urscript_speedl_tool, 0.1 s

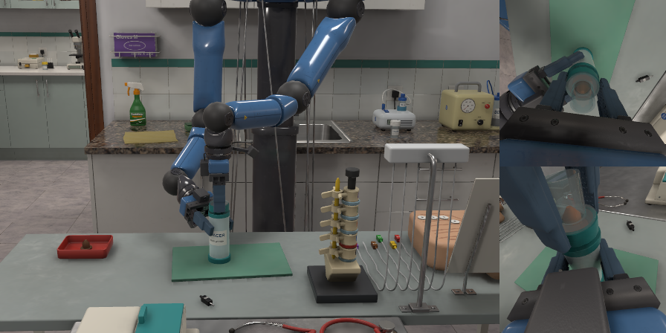R -74 533 1295, 60 30 -75, -78 1 -62, 51. L -74 471 1296, 1 100 0, 6 0 -100, 50. Base. Camera 634, 0 28 96, 100 -1 0

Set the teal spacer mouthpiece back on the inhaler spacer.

speedl(in_tool([0.000, 0.002, 0.000, 0.17, 0.01, -0.02]), a=5) # right
rq_move(142) # right
speedl(in_tool([0.000, 0.000, 0.000, 0.00, 0.03, 1.96]), a=5) # left
rq_move(147) # left
set_base([0.000, 0.000, 0.00])
